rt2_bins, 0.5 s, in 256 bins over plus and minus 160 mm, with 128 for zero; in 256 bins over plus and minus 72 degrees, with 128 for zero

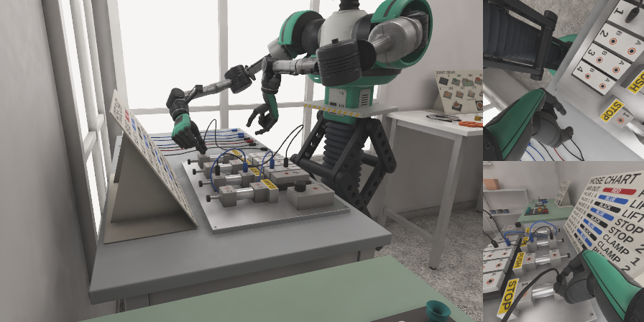R 495 -132 70, -41 44 -80, 69 72 5, 3, tips 20 35 124, 15 60 127, 7 45 62, -10 43 56, -22 42 51. L 290 -133 116, 53 -47 -71, 66 -29 69, 15, tips 15 -26 124, 15 -67 125, 7 -43 74, -10 -40 66, -21 -39 59. Base. Camera 926 805 365, -50 -81 -31, -85 53 0

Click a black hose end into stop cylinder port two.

0 128 129 144 128 128 128 217 125 121 128 127 134 127 128 127 131 128 126 132 127 128 130 128 128 128 128 128 128 216 128 128 128 128 128 128 128 128 128 128 128 128 128 128 128 128 128 128
